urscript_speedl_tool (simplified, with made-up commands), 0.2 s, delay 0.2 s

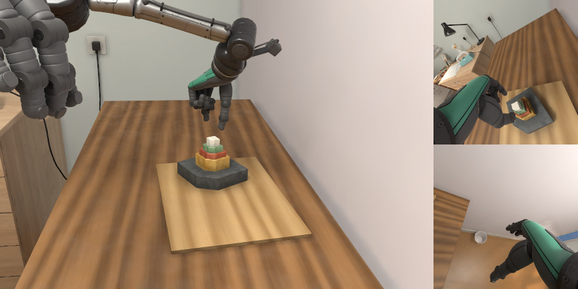R -155 71 263, 0 100 0, 95 0 -30, 96, tips 15 -12 123, 21 106 124, 4 106 125, -13 107 122, -28 104 102. L 1 295 824, 0 100 1, 58 1 -81, 28, tips 14 -17 125, 15 -77 126, 6 -44 72, -10 -39 63, -22 -41 57. Base. Camera 1252, 1 40 92, 100 -3 0

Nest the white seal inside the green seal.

right: speedl(in_tool([0.000, 0.000, 0.000, 0.00, 0.00, 0.00]), a=5)
right: rq_move(0)
right: set_thumb([0.000, 0.000, 0.000])
right: set_index([0.000, 0.000, 0.000])
right: set_middle([0.000, 0.000, 0.000])
right: set_ring([0.000, 0.000, 0.000])
right: set_little([0.000, 0.000, 0.000])
left: speedl(in_tool([-0.124, -0.004, -0.037, 0.00, 0.00, 0.00]), a=5)
left: rq_move(130)
left: set_thumb([0.000, 0.000, 0.000])
left: set_index([0.000, 0.000, 0.000])
left: set_middle([0.000, 0.000, 0.000])
left: set_ring([0.000, -0.006, 0.005])
left: set_little([0.003, 0.008, 0.010])
set_base([0.000, 0.000, 0.00])
